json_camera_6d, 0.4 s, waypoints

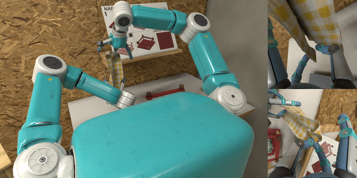R -88 -165 777, -23 47 85, 12 -86 50, 0, tips 0 0 121, 75 0 122, 0 8 123, -77 0 121. L -103 43 859, -34 -3 94, 82 -51 28, 23, tips 0 19 123, 96 0 108, 0 -18 123, -96 0 109. Base. Camera 603, -4 -87 -49
{"right": {"position": [-0.088, -0.165, 0.777], "rotation": [-0.967, -0.215, -0.137, 0.119, -0.855, 0.504], "gripper": 0.000, "thumb": [0.000, 0.000, 0.121], "index": [0.075, 0.000, 0.122], "middle": [0.000, 0.008, 0.123], "ring": [-0.077, 0.000, 0.121]}, "left": {"position": [-0.103, 0.043, 0.859], "rotation": [-0.471, -0.860, -0.196, 0.815, -0.509, 0.277], "gripper": 0.023, "thumb": [0.000, 0.019, 0.123], "index": [0.096, 0.000, 0.108], "middle": [0.000, -0.018, 0.123], "ring": [-0.096, 0.000, 0.109]}, "base": [0.000, 0.000, 0.000]}

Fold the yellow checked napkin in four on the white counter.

{"right": {"position": [-0.088, -0.165, 0.776], "rotation": [-0.967, -0.215, -0.137, 0.120, -0.856, 0.503], "gripper": 0.000, "thumb": [0.000, 0.032, 0.086], "index": [0.075, 0.000, 0.122], "middle": [0.000, -0.036, 0.065], "ring": [-0.078, 0.000, 0.122]}, "left": {"position": [-0.104, 0.039, 0.858], "rotation": [-0.471, -0.860, -0.196, 0.815, -0.509, 0.277], "gripper": 0.022, "thumb": [0.000, 0.018, 0.123], "index": [0.096, 0.000, 0.109], "middle": [0.000, -0.018, 0.123], "ring": [-0.096, 0.000, 0.109]}, "base": [0.000, 0.000, 0.000]}
